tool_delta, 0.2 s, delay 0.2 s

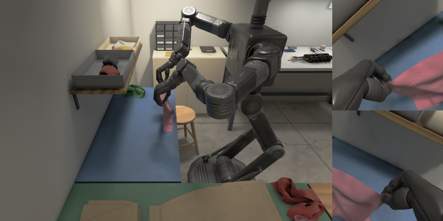R -21 540 1112, -3 96 -28, -100 -3 0, 0, tips 15 40 125, 22 52 126, 5 49 126, -13 47 121, -28 49 109. L -20 540 904, -3 100 5, 100 3 -1, 0, tips 14 -43 122, 22 -54 125, 4 -54 125, -13 -50 121, -28 -52 109. Base. Camera 1538, 0 55 84, 100 0 0

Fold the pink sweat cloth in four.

R491545541491500497500t502518493i499490496m500495498r500500500l500500500 L494454542511500501500t501492497i499507498m500501499l500500500 B500500500
